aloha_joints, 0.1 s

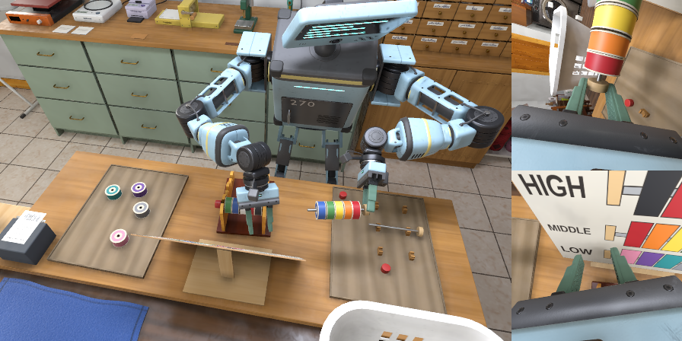R joints 110 29 -73 86 -116 77 36, 666 -121 160, 47 17 -86, 33 -94 0, 44. L joints 122 46 -99 128 -160 79 8, 581 169 203, 91 -3 -40, -40 -7 -91, 30. Torso joints 386. Base. Camera 1186 -41 955, -67 -12 -73, -17 98 0
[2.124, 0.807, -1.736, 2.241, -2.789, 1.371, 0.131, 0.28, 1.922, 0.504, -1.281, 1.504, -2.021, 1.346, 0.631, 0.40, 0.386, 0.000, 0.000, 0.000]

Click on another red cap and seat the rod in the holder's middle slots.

[2.123, 0.810, -1.735, 2.244, -2.792, 1.370, 0.135, 0.00, 1.923, 0.503, -1.282, 1.504, -2.022, 1.347, 0.632, 0.40, 0.386, -0.002, 0.035, 0.000]
